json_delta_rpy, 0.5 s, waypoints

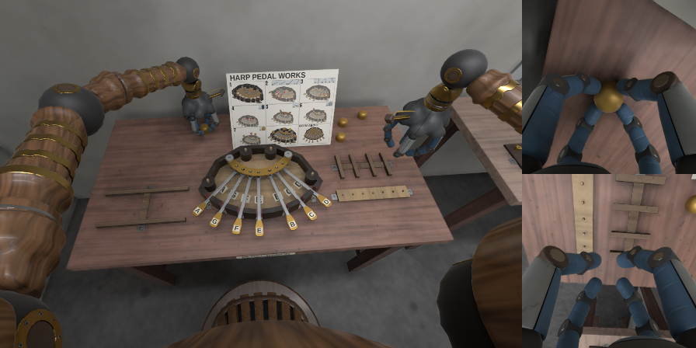R 555 -499 199, 0 0 -100, 75 -66 0, 38, tips 0 -29 179, 29 0 179, 0 29 179, -28 0 179. L 856 188 26, 0 0 -100, -34 -94 0, 37, tips 0 28 178, 29 0 178, 0 -29 178, -28 0 178. Base. Head -4 58. Camera 106 -8 819, 52 -4 -85, -8 -100 0

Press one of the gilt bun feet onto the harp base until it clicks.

{"right": {"thumb": {"thumb_x": 0.0, "thumb_y": 0.5, "thumb_z": 0.1}, "index": {"index_x": 0.1, "index_y": 0.1, "index_z": 0.0}, "middle": {"middle_x": 0.2, "middle_y": -0.1, "middle_z": 0.0}, "ring": {"ring_x": -0.1, "ring_y": -0.1, "ring_z": 0.0}}, "left": {"position": {"x": -46.7, "y": 14.9, "z": 46.5}, "rotation": {"roll": -0.3, "pitch": -0.1, "yaw": -1.0}, "grip": 0.11, "thumb": {"thumb_x": 0.0, "thumb_y": -8.7, "thumb_z": -4.2}, "index": {"index_x": -14.0, "index_y": 0.0, "index_z": -6.3}, "middle": {"middle_x": 0.0, "middle_y": 12.3, "middle_z": -5.9}, "ring": {"ring_x": 14.3, "ring_y": -0.2, "ring_z": -7.0}}}
